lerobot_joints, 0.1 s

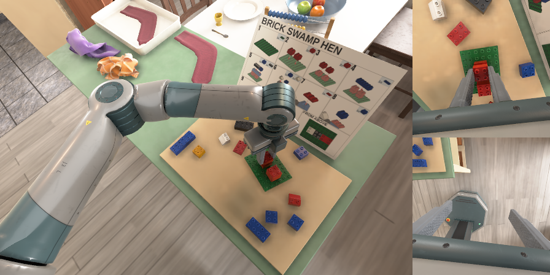R joints 113 37 -85 122 -64 96 -92, 450 -141 1127, 0 0 -100, 0 -100 0, 128. L joints 85 43 -88 86 -94 88 -57, 676 301 887, 0 0 -100, 99 -17 0, 31. Torso joints 678. Camera 444 119 1532, 17 47 -86, 81 -56 -15
{"right_j1.pos": 113.2, "right_j2.pos": 37.3, "right_j3.pos": -84.5, "right_j4.pos": 122.5, "right_j5.pos": -63.9, "right_j6.pos": 96.1, "right_j7.pos": -92.5, "right_grip.pos": 100, "left_j1.pos": 84.5, "left_j2.pos": 43.0, "left_j3.pos": -87.9, "left_j4.pos": 86.3, "left_j5.pos": -94.0, "left_j6.pos": 87.9, "left_j7.pos": -56.6, "left_grip.pos": 24, "t1.pos": 677.5}

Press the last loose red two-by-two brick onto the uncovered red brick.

{"right_j1.pos": 113.2, "right_j2.pos": 37.3, "right_j3.pos": -84.5, "right_j4.pos": 122.5, "right_j5.pos": -64.0, "right_j6.pos": 96.1, "right_j7.pos": -92.5, "right_grip.pos": 100, "left_j1.pos": 84.4, "left_j2.pos": 43.0, "left_j3.pos": -87.9, "left_j4.pos": 86.2, "left_j5.pos": -94.1, "left_j6.pos": 87.7, "left_j7.pos": -56.7, "left_grip.pos": 16, "t1.pos": 677.5}
